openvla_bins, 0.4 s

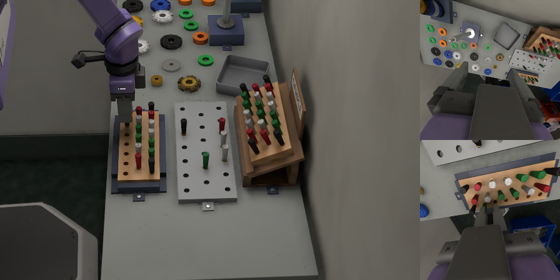R -181 -58 1500, -2 72 70, 6 70 -72, 18. L 34 -437 1529, -3 72 69, 12 69 -71, 94. Base. Camera 1082, 3 -72 -69

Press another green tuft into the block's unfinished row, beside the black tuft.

130 118 118 128 128 128 49 128 128 128 128 128 128 255 128 128 128
